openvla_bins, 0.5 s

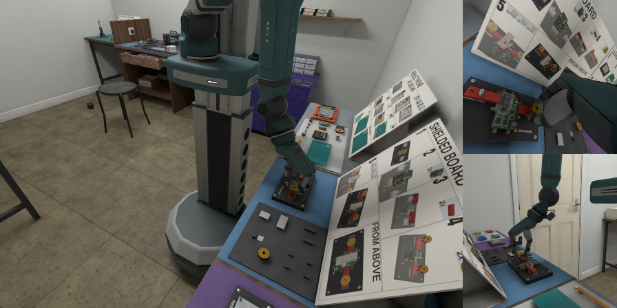R 180 95 625, -3 82 57, 61 47 -64, 13, tips 15 27 124, 16 64 125, 7 45 64. Base. Camera 483, 4 -81 -58

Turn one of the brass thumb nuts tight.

128 128 128 128 128 128 14 115 135 128 140 121 128 128 128 130 128 128 128
